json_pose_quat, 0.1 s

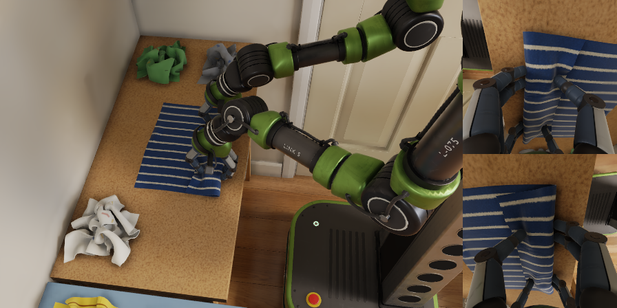R 458 -131 779, 4 0 -100, -100 0 -4, 42, tips 0 -30 146, 12 29 147, -12 29 146. L 463 12 779, 5 1 -100, 100 0 5, 42, tips 0 31 146, 12 -28 147, -12 -29 147. Base. Camera 310 586 1697, 10 -56 -82, -99 -14 -3
{"right": {"position": [0.458, -0.131, 0.779], "rotation": [0.015, -0.707, 0.706, -0.016], "gripper": 0.042, "thumb": [0.000, -0.030, 0.146], "index": [0.012, 0.029, 0.147], "middle": [-0.012, 0.029, 0.146]}, "left": {"position": [0.463, 0.012, 0.779], "rotation": [0.014, 0.708, 0.706, 0.019], "gripper": 0.042, "thumb": [0.000, 0.031, 0.146], "index": [0.012, -0.028, 0.147], "middle": [-0.012, -0.029, 0.147]}, "base": [0.000, 0.000, 0.000]}

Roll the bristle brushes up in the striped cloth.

{"right": {"position": [0.457, -0.131, 0.779], "gripper": 0.034, "thumb": [0.000, -0.025, 0.144], "index": [0.012, 0.025, 0.146], "middle": [-0.012, 0.025, 0.146]}, "left": {"position": [0.463, 0.012, 0.778], "gripper": 0.034, "thumb": [0.000, 0.024, 0.144], "index": [0.012, -0.024, 0.147], "middle": [-0.012, -0.024, 0.147]}}
